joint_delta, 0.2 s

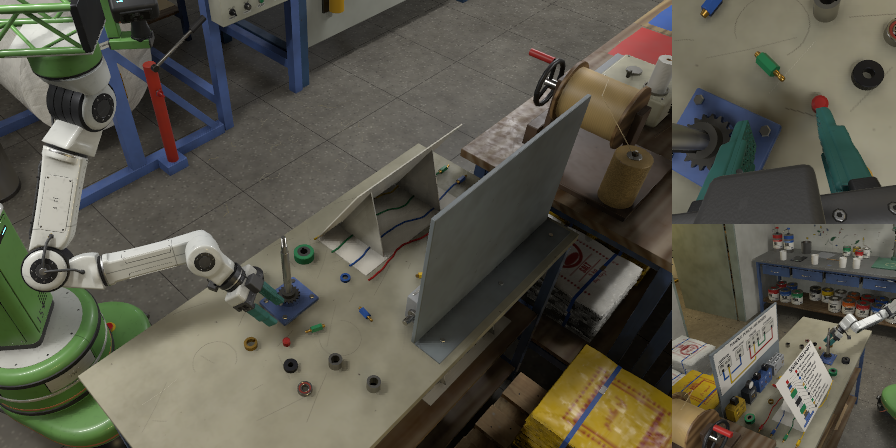R joints 119 48 -121 122 15 -56 38, 714 -286 75, 65 -19 -74, -28 -96 0, 53. Torso joints 498. Base. Camera 792 -1134 1231, 6 70 -72, 100 -8 0

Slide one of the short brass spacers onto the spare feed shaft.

R536455498495434449552500 B500500500
